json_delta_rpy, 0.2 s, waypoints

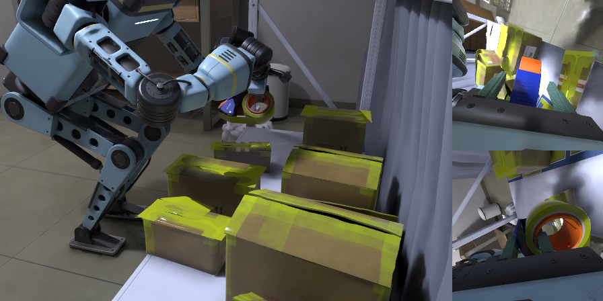R 579 32 587, 0 71 -70, -1 -70 -71, 33. L 488 32 588, 1 -71 -70, -1 70 -71, 85. Base. Camera 730 -1132 899, -20 89 -40, 98 22 0

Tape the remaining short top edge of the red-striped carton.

{"right": {"position": {"x": -0.1, "y": -0.1, "z": 0.8}, "rotation": {"roll": 0.0, "pitch": 0.1, "yaw": 0.0}, "grip": 0.21}, "left": {"position": {"x": 0.0, "y": -22.6, "z": -23.0}}, "base": {"forward": 0.0, "left": 0.2, "turn_left": 0.0}}
